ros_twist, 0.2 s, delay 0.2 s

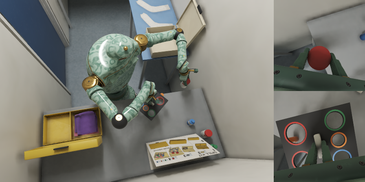R 426 -4 166, 26 1 -96, 2 -100 0, 13. L 533 335 164, 47 16 -87, 31 -95 0, 55. Base. Camera 533 -396 1304, -20 32 -93, 74 66 7

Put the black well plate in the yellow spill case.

right_twist: {linear: {x: 0.000, y: 0.000, z: 0.000}, angular: {x: 0.00, y: 0.00, z: 0.00}}
right_gripper: {position: 0.000}
left_twist: {linear: {x: 0.000, y: 0.000, z: 0.000}, angular: {x: 0.00, y: 0.00, z: 0.00}}
left_gripper: {position: 0.045}
cmd_vel: {linear: {x: -0.010, y: 0.007}, angular: {z: -0.25}}
